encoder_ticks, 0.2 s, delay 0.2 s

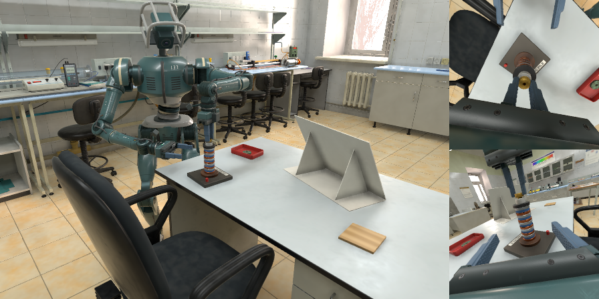R joints 30 20 -59 86 -40 14 -105, 492 97 113, 42 91 0, 91 -42 0, 110. L joints 89 36 -88 80 88 -91 -81, 543 204 192, 1 1 -100, -82 57 0, 22. Torso joints 373. Base. Camera 1824 99 618, -93 12 -35, 13 99 0
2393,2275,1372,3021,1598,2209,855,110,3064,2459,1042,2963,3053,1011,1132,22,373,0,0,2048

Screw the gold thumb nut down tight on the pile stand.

2394,2274,1372,3020,1598,2209,855,110,3056,2455,1050,2959,3050,1005,696,0,373,0,0,2048
